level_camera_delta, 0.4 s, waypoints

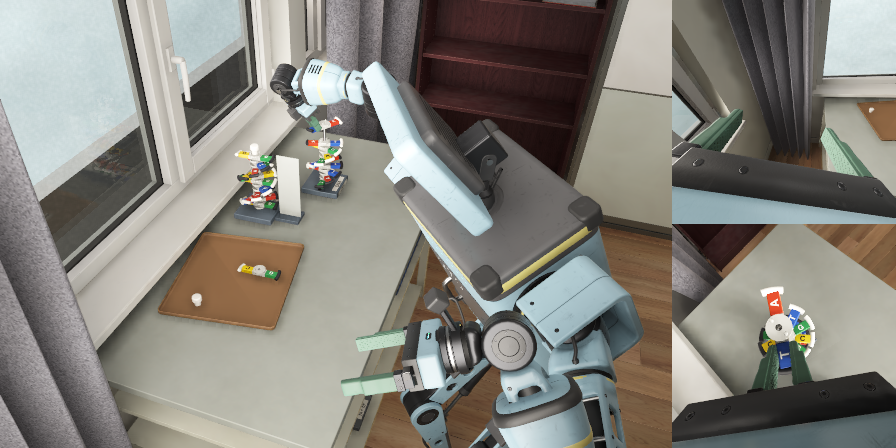R -62 895 1678, 41 87 29, 58 -1 -81, 17. L 34 666 544, -94 33 8, 20 34 92, 110. Base. Camera 1140, 0 61 79, 100 0 0

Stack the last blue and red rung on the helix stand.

R500530500501499501483 L500500500 B500500500
